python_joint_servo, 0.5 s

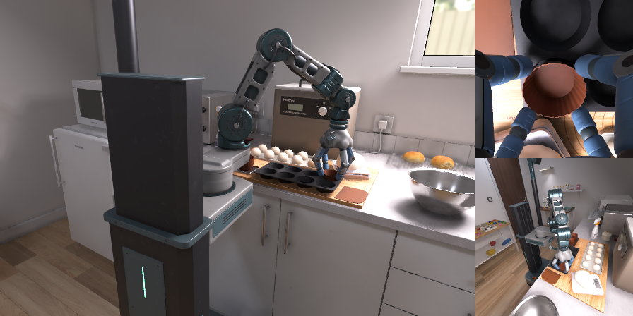R joints -3 59 18 111 0 50 -97, 426 -291 913, 0 0 -100, 75 66 0, 65, tips 0 -42 158, 42 0 158, 0 43 158, -42 0 157. Torso joints 581. Base. Camera -632 -446 1281, 85 43 -31, 46 -89 2
arm.servo_j([-0.050, 1.029, 0.322, 1.945, 0.001, 0.875, -1.696])
arm.gripper.move(0.065)
arm.move_thumb(0.000, -0.042, 0.158)
arm.move_index(0.042, 0.000, 0.158)
arm.move_middle(0.000, 0.043, 0.158)
arm.move_ring(-0.042, 0.000, 0.157)
torso.move(0.581)
base.move(0.000, 0.000, 0.000)

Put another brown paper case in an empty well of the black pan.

arm.servo_j([-0.084, 1.042, 0.206, 1.978, 0.001, 0.957, -1.674])
arm.gripper.move(0.090)
arm.move_thumb(0.000, -0.054, 0.158)
arm.move_index(0.055, 0.000, 0.158)
arm.move_middle(0.000, 0.055, 0.158)
arm.move_ring(-0.054, 0.000, 0.157)
